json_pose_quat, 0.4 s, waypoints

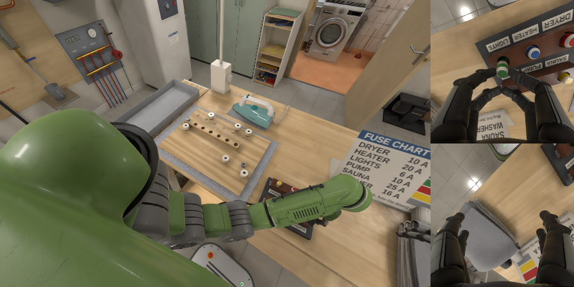R 468 -414 205, 0 1 -100, 58 81 1, 126, tips 18 -74 147, 18 74 147, -18 74 147, -18 -74 147. L 463 -141 93, 14 -4 -99, 25 97 -1, 17, tips 19 16 147, 18 -17 147, -18 -7 144, -18 7 143. Base. Head 37 53. Camera 93 42 767, 48 37 -80, 60 -80 0
{"right": {"position": [0.468, -0.414, 0.205], "rotation": [0.000, 0.307, 0.952, 0.004], "gripper": 0.126, "thumb": [0.018, -0.074, 0.147], "index": [0.018, 0.074, 0.147], "middle": [-0.018, 0.074, 0.147], "ring": [-0.018, -0.074, 0.147]}, "left": {"position": [0.463, -0.141, 0.093], "rotation": [0.071, 0.124, 0.990, -0.012], "gripper": 0.017, "thumb": [0.019, 0.016, 0.147], "index": [0.018, -0.017, 0.147], "middle": [-0.018, -0.007, 0.144], "ring": [-0.018, 0.007, 0.143]}, "base": [0.000, 0.000, 0.000], "head": [0.648, 0.920]}

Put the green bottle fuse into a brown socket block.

{"left": {"position": [0.465, -0.140, 0.077], "rotation": [0.062, 0.123, 0.990, -0.019], "gripper": 0.002, "thumb": [0.019, 0.008, 0.144], "index": [0.018, -0.005, 0.143], "middle": [-0.018, -0.006, 0.143], "ring": [-0.018, 0.006, 0.143]}, "head": [0.647, 0.920]}
